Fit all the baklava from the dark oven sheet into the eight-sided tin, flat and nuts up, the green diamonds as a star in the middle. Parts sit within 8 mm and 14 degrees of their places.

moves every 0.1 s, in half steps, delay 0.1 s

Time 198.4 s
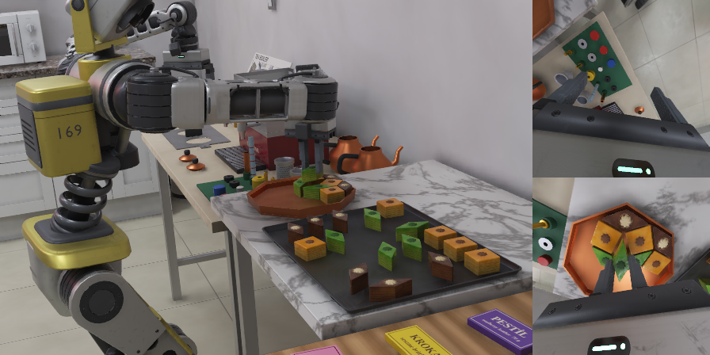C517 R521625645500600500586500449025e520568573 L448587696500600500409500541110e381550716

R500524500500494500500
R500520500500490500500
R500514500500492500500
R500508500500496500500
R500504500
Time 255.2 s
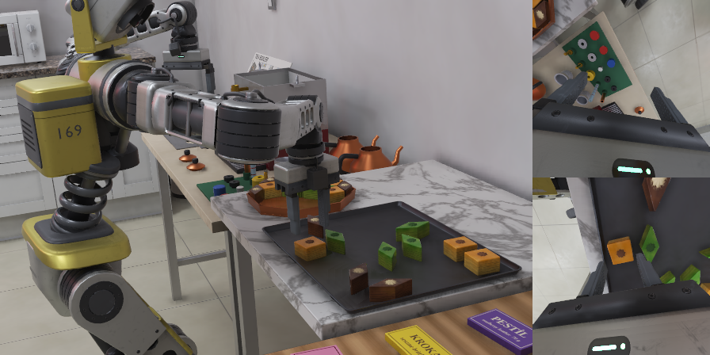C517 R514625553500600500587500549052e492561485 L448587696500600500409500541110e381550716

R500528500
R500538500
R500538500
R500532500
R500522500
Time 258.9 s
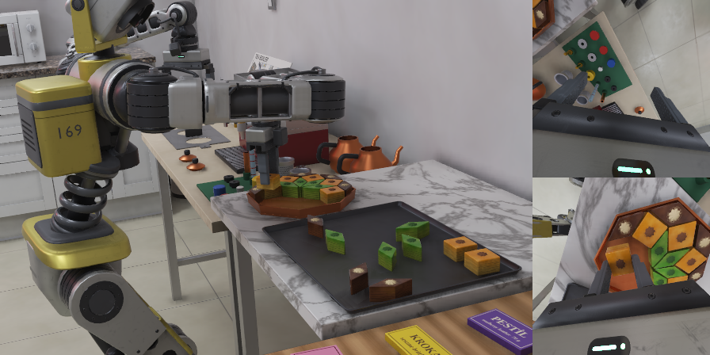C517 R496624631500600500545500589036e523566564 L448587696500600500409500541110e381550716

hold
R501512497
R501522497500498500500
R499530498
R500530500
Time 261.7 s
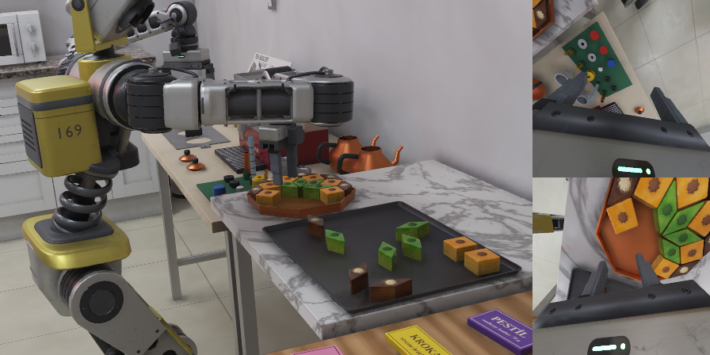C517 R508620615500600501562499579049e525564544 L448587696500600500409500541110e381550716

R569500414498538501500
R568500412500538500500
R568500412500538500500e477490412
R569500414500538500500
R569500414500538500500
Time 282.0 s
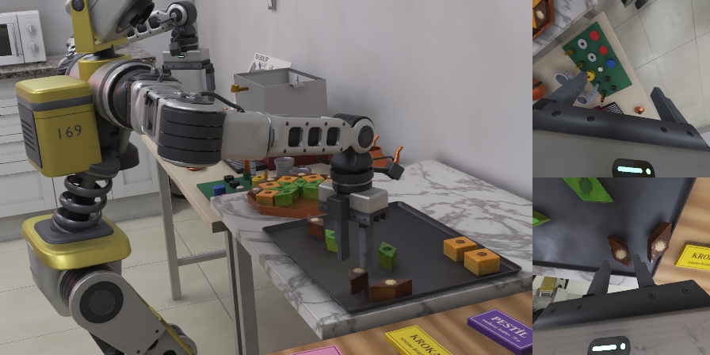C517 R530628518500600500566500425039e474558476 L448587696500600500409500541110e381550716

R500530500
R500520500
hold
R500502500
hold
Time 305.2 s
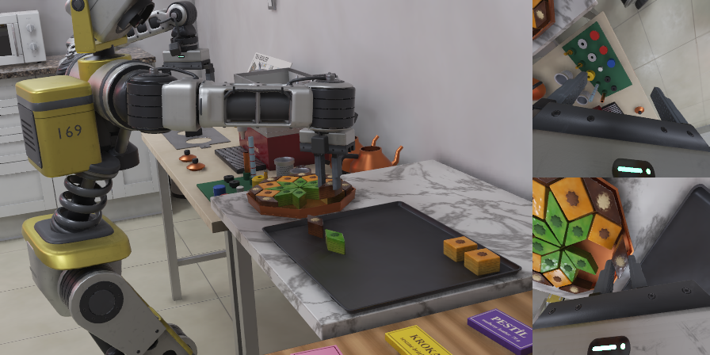C517 R529627617500600500586500448025e525566545 L448587696500600500409500541110e381550716

R504526500502488499500
R503520501500490500500
R501512502500494500500
R501506502
hold
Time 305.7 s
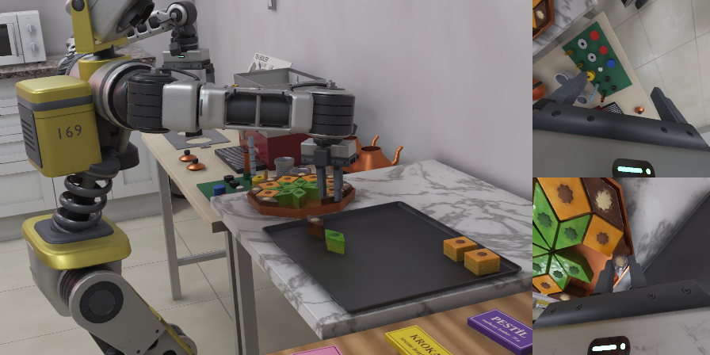C517 R529633617500600500589500454025e525569545 L448587696500600500409500541110e381550716

hold
R500500500500500500527
hold
hold
hold
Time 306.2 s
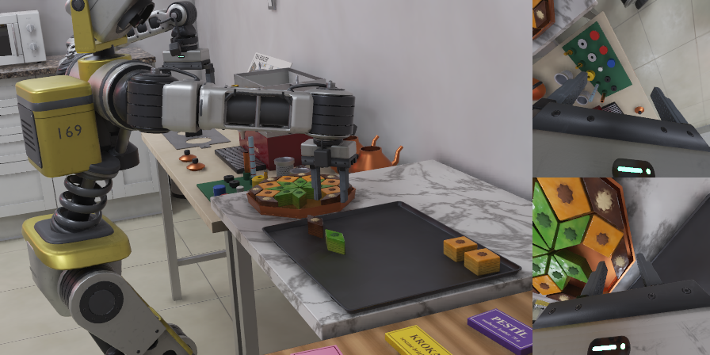C517 R529633617500600500589500454052e525569545 L448587696500600500409500541110e381550716

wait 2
R500490500
R501478497
R505462491
R514452481500496500500
R528454458500490500500
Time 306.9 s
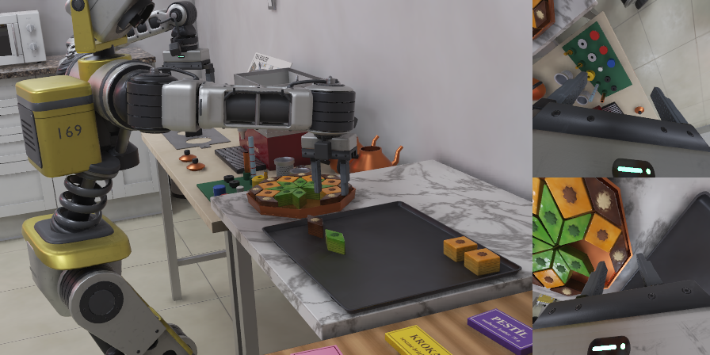C517 R530628616500600500589500454052e525567544 L448587696500600500409500541110e381550716

R544462437500484500500
R555476422498478501500
R559486416498474501500
R560494413500472500500
R561498411500472500500
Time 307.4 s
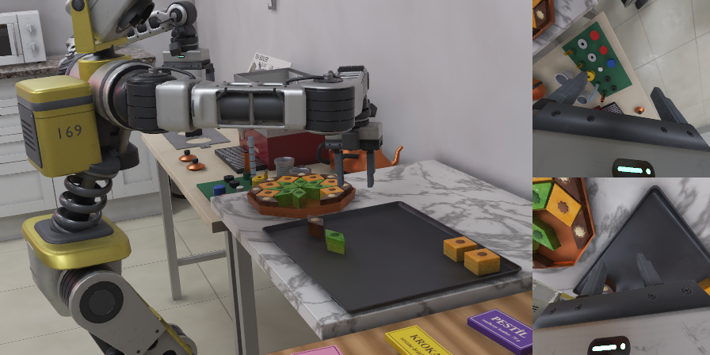C517 R544620595500600500597500474052e522563526 L448587696500600500409500541110e381550716

R561502411500472500500
R562502413500472500500
R560500413500472500500
R560500413499472498500
R559500411499472498500e485494469
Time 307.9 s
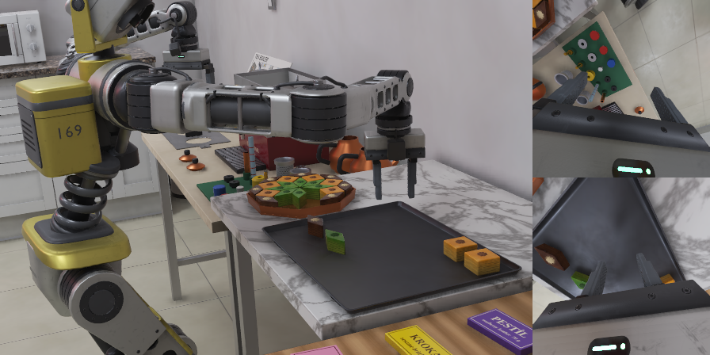C517 R559620574500600501600500497052e518563516 L448587696500600500409500541110e381550716

R560502413498472501500e490494480
R560506413500472500500e491496484
R559512416499474498500
R551514428499476498500
R540518443500480500500
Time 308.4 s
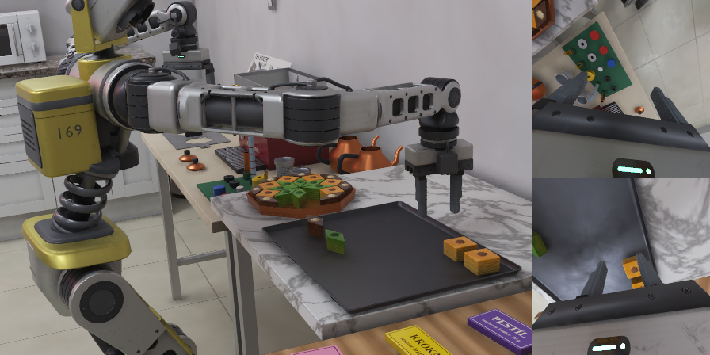C517 R575622551500600501598500521052e515562510 L448587696500600500409500541110e381550716

R527516461500486500500
R516512476499492498500
R507506491
hold
hold
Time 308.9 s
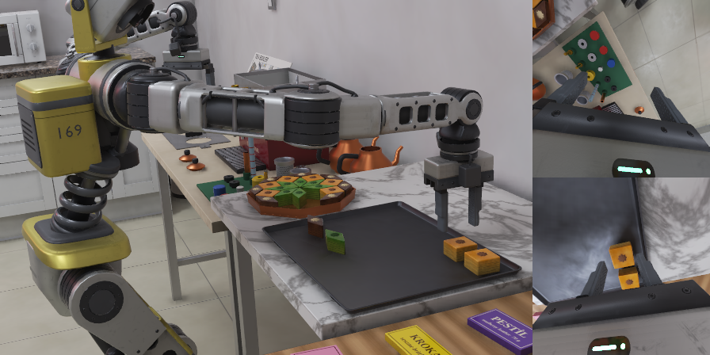C517 R580625544500600501595500530052e516563511 L448587696500600500409500541110e381550716

R500512500498500501500
R502526499
R501536502
R500538500
R500532500
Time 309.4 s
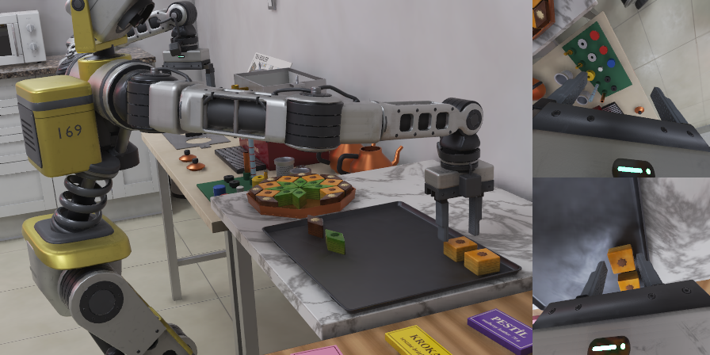C517 R580631544500600500595500530052e516565512 L448587696500600500409500541110e381550716

R500524500
hold
R500504500
hold
hold
R500500500500500500482
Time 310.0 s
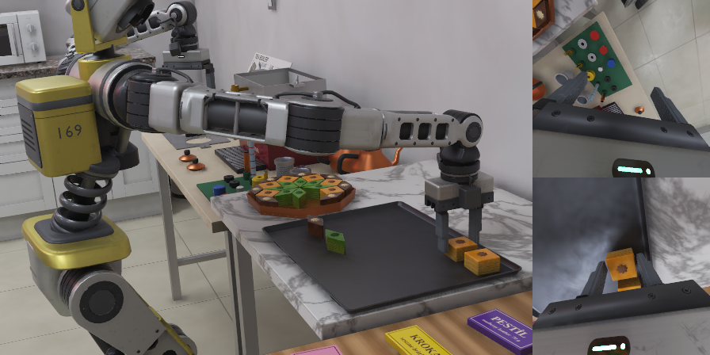C517 R580635544500600500595500530052e516567512 L448587696500600500409500541110e381550716

hold
hold
hold
hold
hold
R500490500
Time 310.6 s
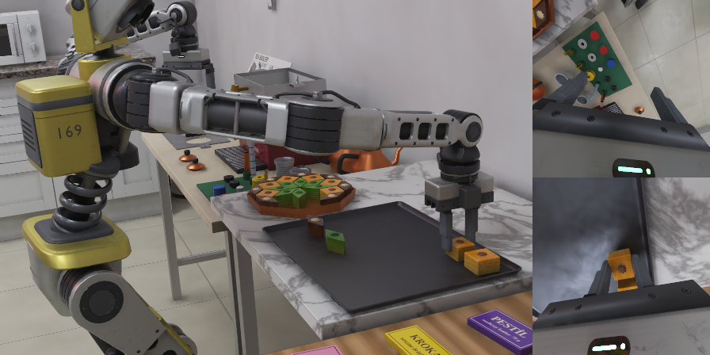C517 R580635544500600500595500530036e516567512 L448587696500600500409500541110e381550716

R500478500
R499460503
R495450509
R482452525500498500500
R465460542500494500500
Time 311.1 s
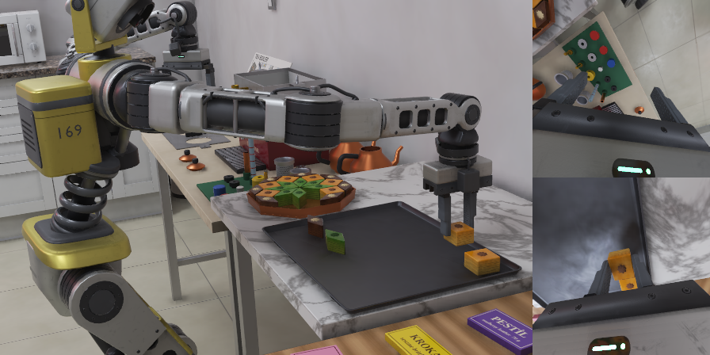C517 R578625546500600500595500530036e516564511 L448587696500600500409500541110e381550716

R447472562500486500500
R436482577500478500500
R432492583501474502500
R431498586501474502500e507496512
R431500586501474502500e509496518
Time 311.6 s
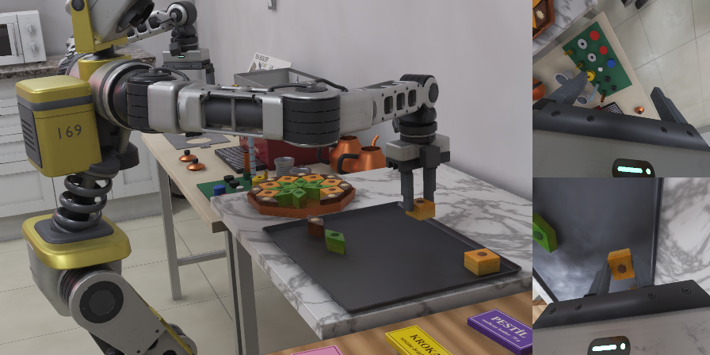C517 R562621566500600500588500548036e516562511 L448587696500600500409500541110e381550716

R431500586500472500500e516496528
R432500583500472500500
R430500584501474502500
R431498586501474502500
R430500584500472500500
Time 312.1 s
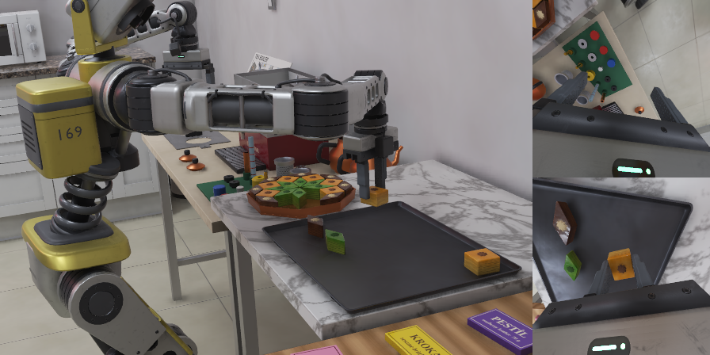C517 R546621586500600500575500566036e519562517 L449587696500600500409500541110e381551716

R432500583500472500500
R432500583501474502500
R432504583501474502500
R433508581500474500500
R442512571502478499500
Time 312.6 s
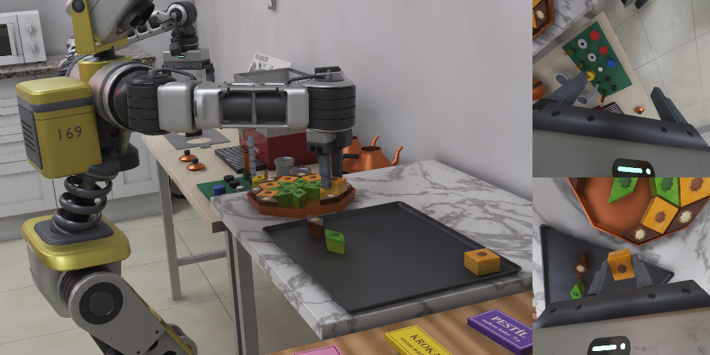C517 R527621608500600500556501583036e524563534 L449587696500600500409500541110e381551716

R454514557502482499500
R468512539500486500500
R481508523500492500500
R491504510501496502500
hold
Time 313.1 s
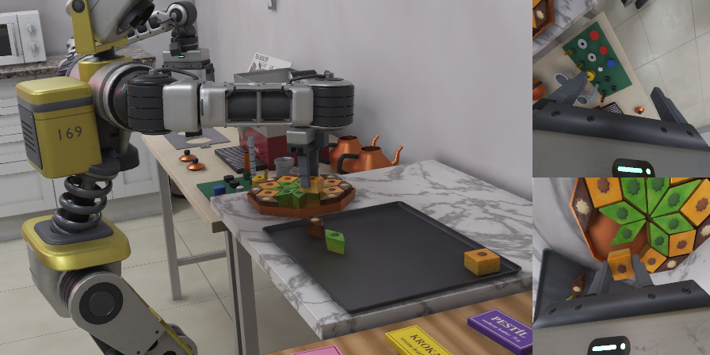C517 R518624620500600500545500589036e525566548 L448587696500600500409500541110e381551716

hold
hold
R502512499
R503522501
R501530502
R498532501
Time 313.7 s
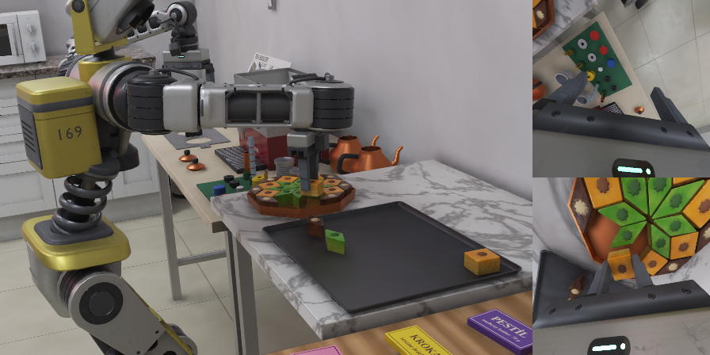C517 R518626620499600500545500589036e525567548 L448587696500600500409500541110e381551716

R499530498e499504503
R500526500e499504503
R501518502
R500514500
R502506499
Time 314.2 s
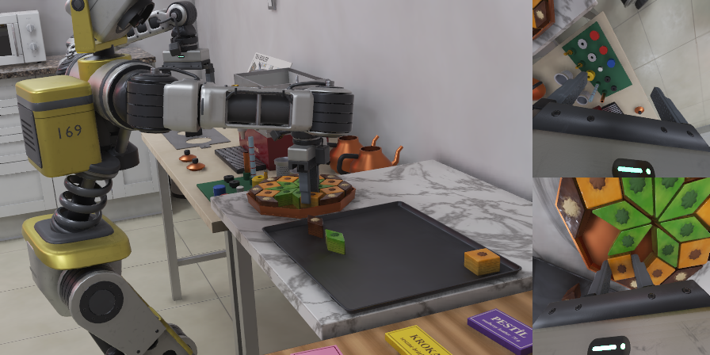C517 R518634620499600500545500589036e525569549 L448587696500600500409500541110e381550716

hold
R500500500499500498500
hold
hold
R500500500500500500513
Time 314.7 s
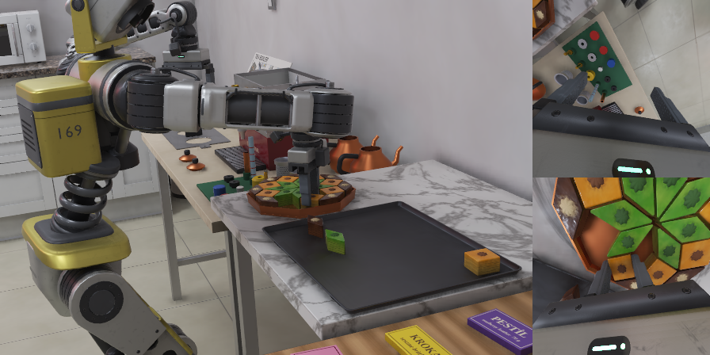C517 R518634620500600500545500589036e525570549 L448587696500600500409500541110e381550716

hold
hold
hold
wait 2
R500492500
R499482498
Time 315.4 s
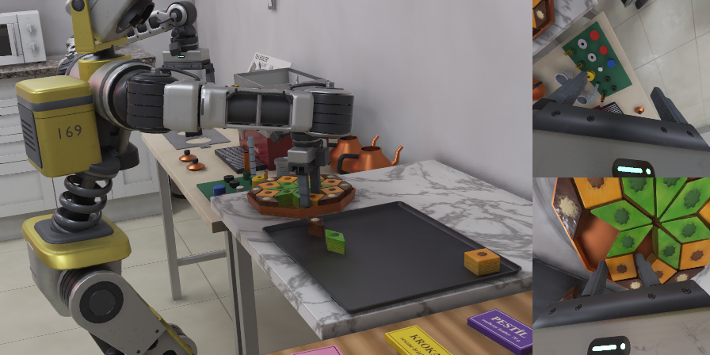C517 R518634620500600500545500589049e525570549 L448587696500600500409500541110e381550716

R500464496
R500450489500502500500
R500448472500510500500
R499456451500516500500
R496470426501522502500
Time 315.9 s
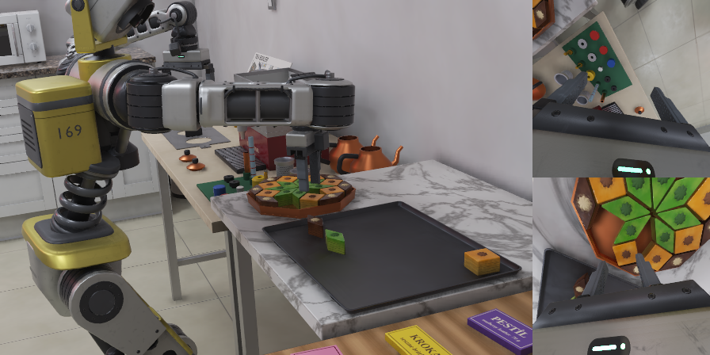C517 R518623614500600500550500586049e525564542 L448587696500600500409500541110e381550716

R496482411500526500500
R498496404500528500500
R497506406500526500500
R497516419498524501500
R498520436498520501500
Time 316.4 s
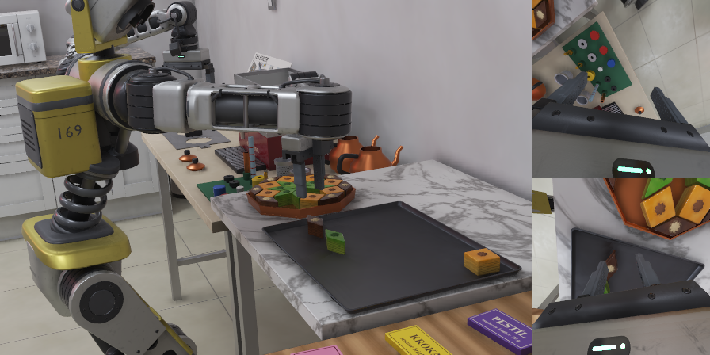C517 R517621592501600501568499574049e521563522 L448587696500600500409500541110e381550716

R499518460498512501500
R499512477500506500500
R500506489500504500500
hold
hold
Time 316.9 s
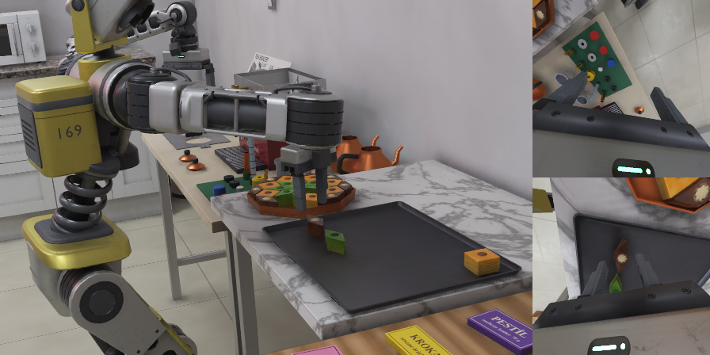C517 R517625584500600500574500567049e516564512 L448587696500600500409500541110e381550716

hold
R500512500500500500490
R500524500
R498534501
R501534502
R500528500
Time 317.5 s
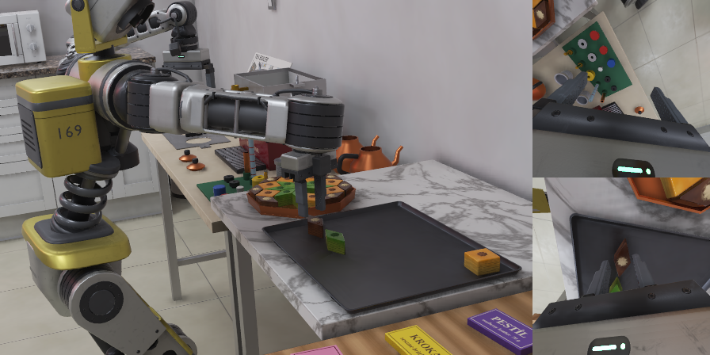C517 R517629584500600500574500567039e517566512 L448587696500600500409500541110e381550716

R500520500
hold
hold
hold
R500500500500500500485
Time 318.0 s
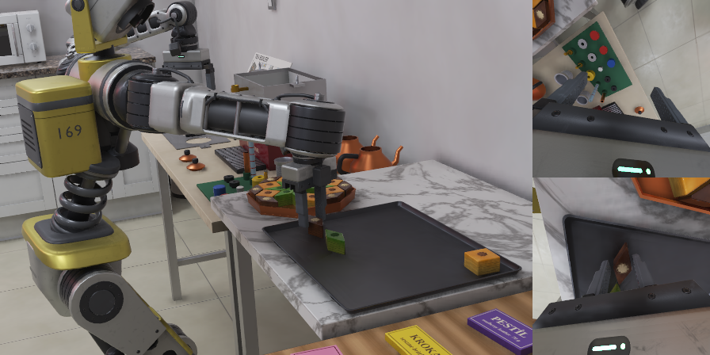C517 R517634584500600500574500567039e517568513 L448587696500600500409500541110e381550716

hold
hold
hold
hold
hold
hold
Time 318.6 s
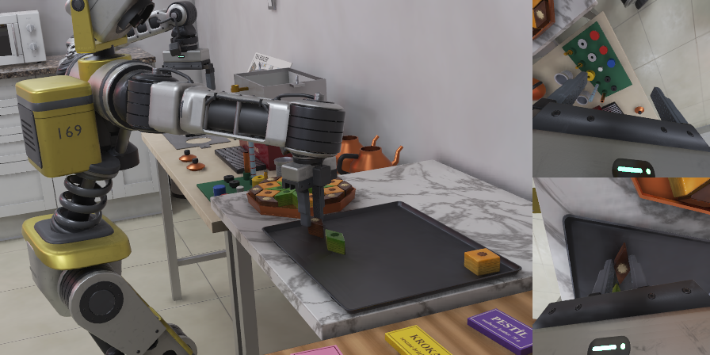C517 R517633584500600500574500567026e517568513 L448587696500600500409500541110e381550716

R500490500
R500476500
R501456502e502478499
R499446507500498500500e505472507
R495454515500490500500e508480514
R492468523500480500500
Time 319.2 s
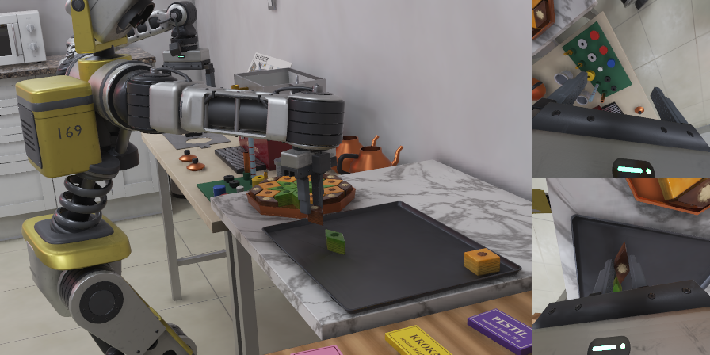C517 R517624585500600500573500568026e517563514 L448587696500600500409500541110e381550716

R493482526498472501500
R493486531500466500500
R492492533500462500500
R490494534500462500500
R490496534500462500500
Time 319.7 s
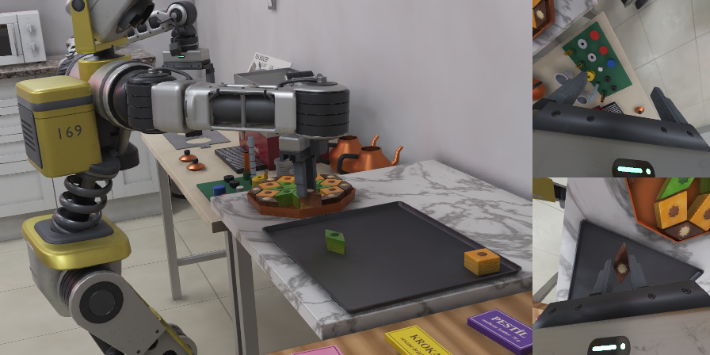C517 R515620593500600500551500586026e521562522 L448587696500600500409500541110e381550716

R490498534500460500500
R490500534500460500500
R490502534501462502500
R492504533501462502500
R492506533500460500500
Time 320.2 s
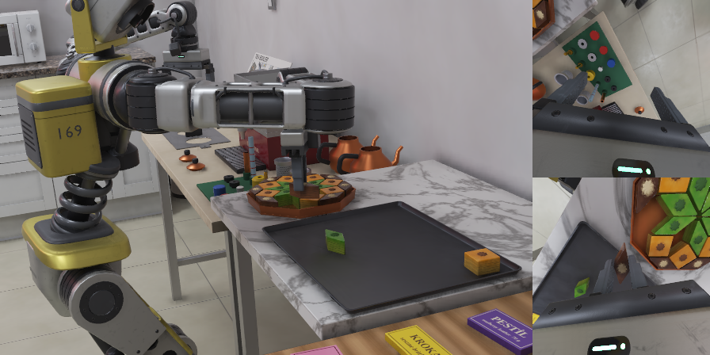C517 R512620601500600500520500598026e523563530 L448587696500600500409500541110e381550716

R490508534502460499500
R491508532502462499500
R492510527500468500500
R494510522500472500500
R496508517500480500500
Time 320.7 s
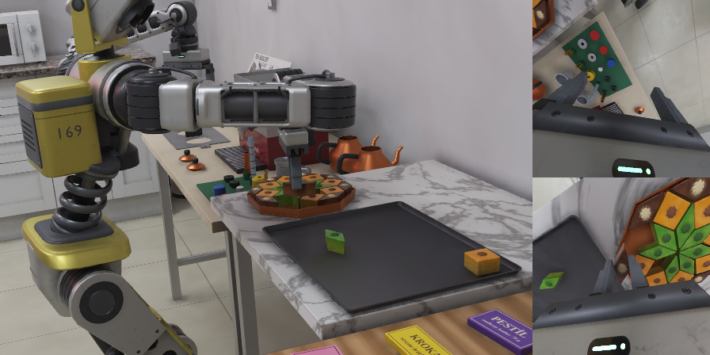C517 R510622610500600500483500599026e525564540 L448587696500600500409500541110e381550716

R499504509500488500500
R500502504
hold
hold
hold
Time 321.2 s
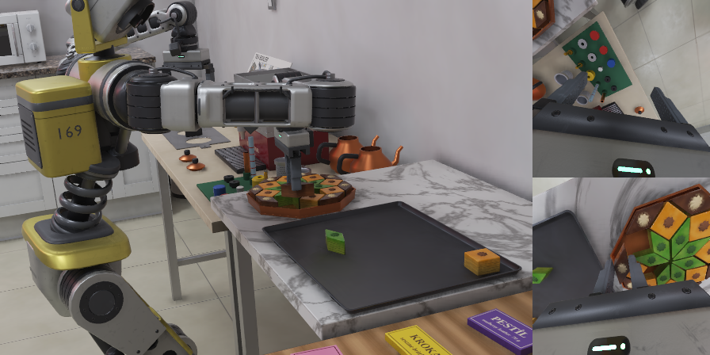C517 R509623612500600500476500597026e525565542 L448587696500600500409500541110e381550716

R499512498
R501522497
R499530498e499506503
R500532500
R502530499499494498500
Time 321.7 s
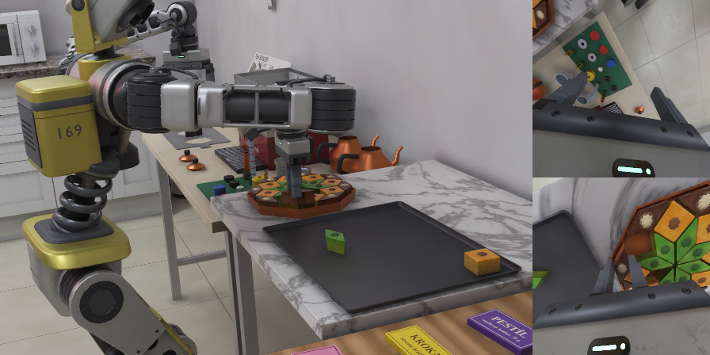C517 R509628612500600500476500597026e525566541 L449587696500600500409500541110e381550716

R504526499500490500500
R504520499500490500500
R502514499
hold
hold
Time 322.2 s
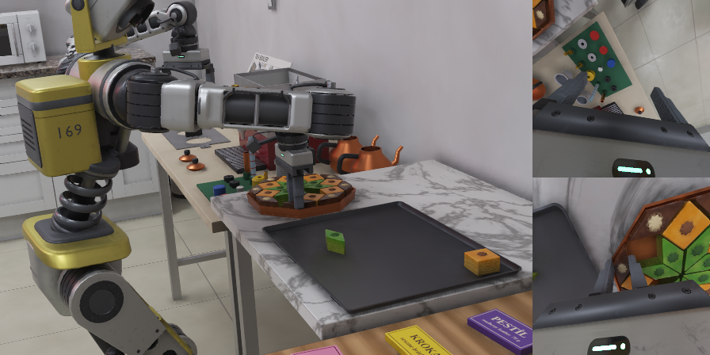C517 R510633612500600500470500595026e524569542 L448587696500600500409500541110e381550716

R500500500500500500527
hold
hold
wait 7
R500490500
R502476499
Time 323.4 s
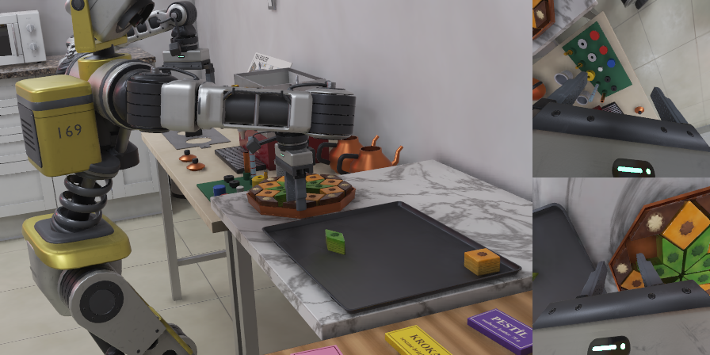C517 R510633612500600500470500595053e525568542 L448587696500600500409500541110e381550716

R511458489500502500500
R521448477500506500500
R538454456500516500500
R553466440500526500500
R563480431500536500500
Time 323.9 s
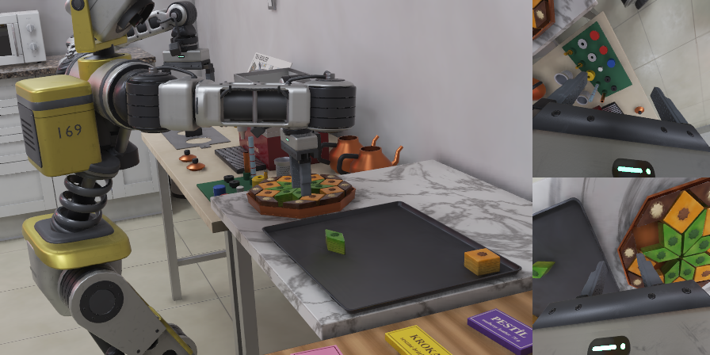C517 R514623607500600500475500597053e524564535 L448587696500600500409500541110e381550716

R564490429500540500500
R564496429500540500500
R562500430500538500500
R562500430500540500500
R562500430498540501500
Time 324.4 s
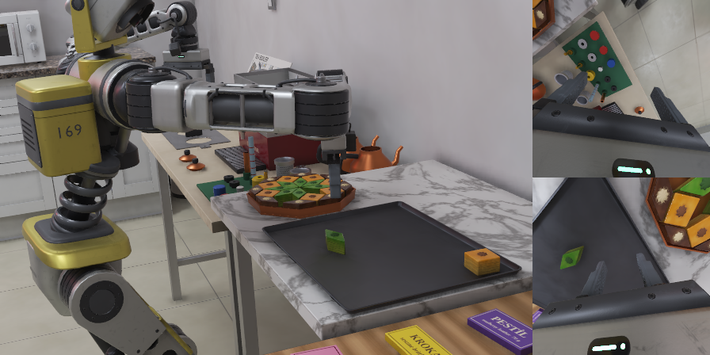C517 R531620588500600500509500600053e519562517 L448587696500600500409500541110e381550716

R565500431497540499500
R565500431499538498500
R564500429500538500500
R562500430500540500500
R562500430500540500500e487492479
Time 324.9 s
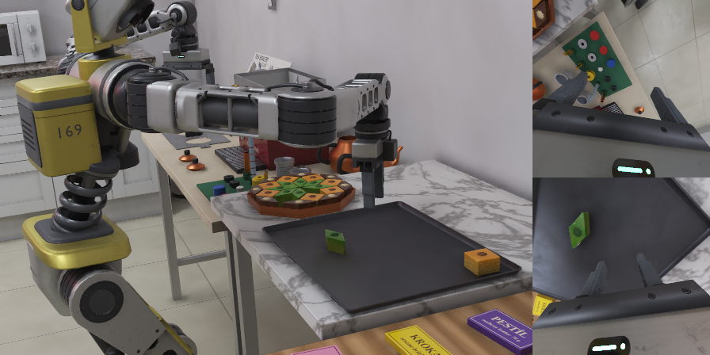C517 R548620569500600500544500590053e513562506 L448587696500600500409500541110e381550716

R562500430499540498500
R563500431499538498500
R565500431500538500500
R564500429500540500500
R562502430499540498500
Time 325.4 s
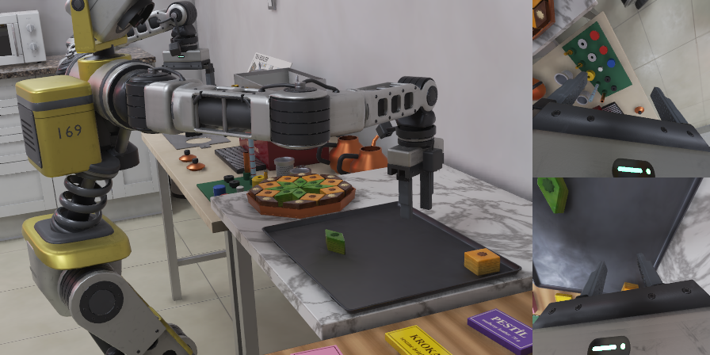C517 R567620549499600500576500565053e511561503 L448587696500600500409500541110e381550716

R563506431499540498500
R562510434500538500500
R554516442500534500500
R545518452499528498500
R530516466497520499500
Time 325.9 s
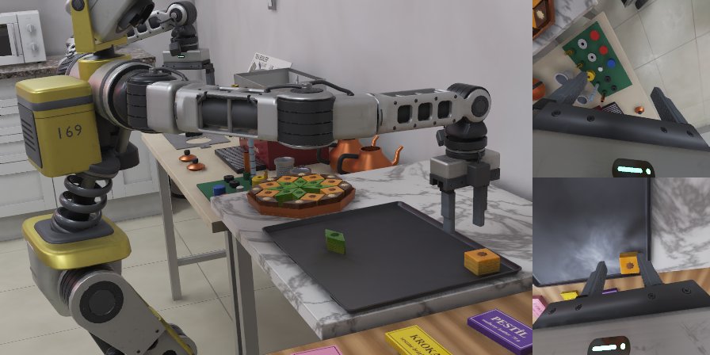C517 R581622533499600501593500538053e514563507 L449587696500600500409500541110e381550716

R518510480497512499500
R510504492
R504502499
R500500500500500500500
hold
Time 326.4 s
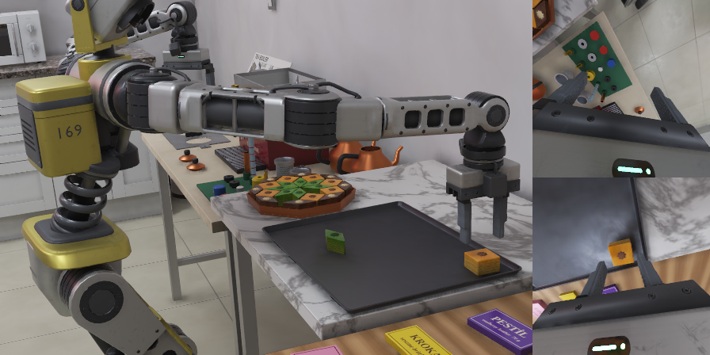C517 R586625528500600500596500528053e516564511 L448587696500600500409500541110e381550716

R500502500
R501512502
R501524502
R500532500
R499534498
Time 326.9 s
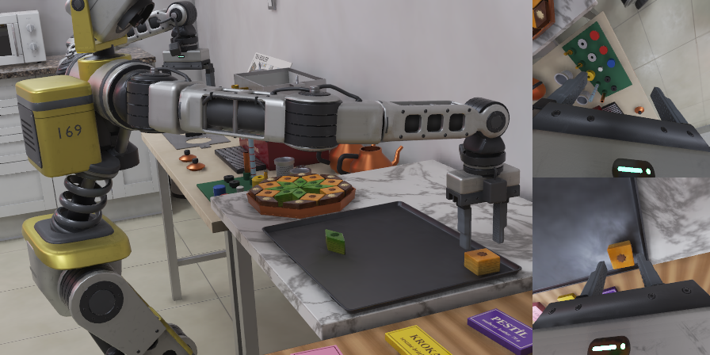C517 R586629528500600500596500528053e516565511 L448587696500600500409500541110e381550716

R500528500
R500520500
R500510500
hold
R500500500
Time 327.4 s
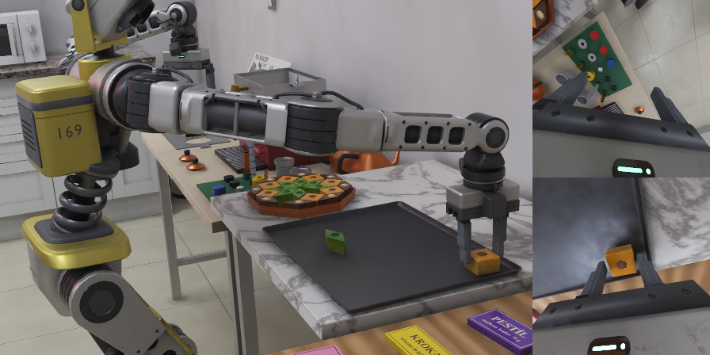C517 R586633528500600500596500528053e516567512 L448587696500600500409500541110e381550716

hold
R500500500500500500482
hold
R500500500
hold
hold
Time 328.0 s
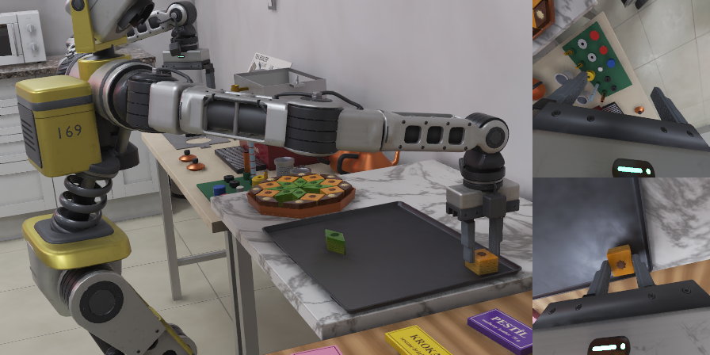C517 R586633528500600500596500528037e516567512 L448587696500600500409500541110e381550716

hold
R500490500
R500478500
R499460503
R494448507
R479450523
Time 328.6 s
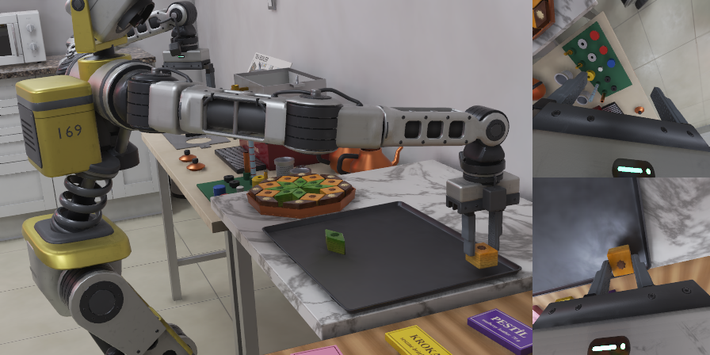C517 R585627528500600500596500528036e516564510 L449587696500600500409500541110e381550716

R462460544e484476470
R444474564
R432484577
R428492583
R428498583503498501500
